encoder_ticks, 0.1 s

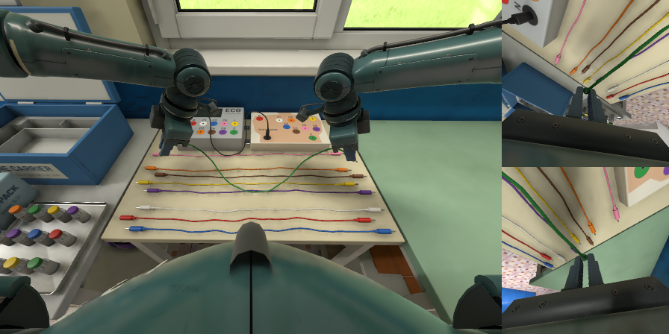R joints 116 35 -120 108 94 -98 -6, 433 -247 112, 0 -49 -87, 95 -28 16, 10. L joints 114 28 -117 102 96 -101 1, 443 215 119, -1 52 -85, -92 -35 -20, 11. Torso joints 266. Base. Head 0 49. Camera 107 0 431, 66 0 -75, 0 -100 0
3364,2448,687,3271,3120,935,1984,10,3340,2370,719,3211,3139,899,2056,11,266,0,0,2048,2049,2602

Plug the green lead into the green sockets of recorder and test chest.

3354,2492,740,3211,3135,1005,1972,0,3328,2373,782,3149,3153,968,2101,0,266,0,0,2048,2048,2601
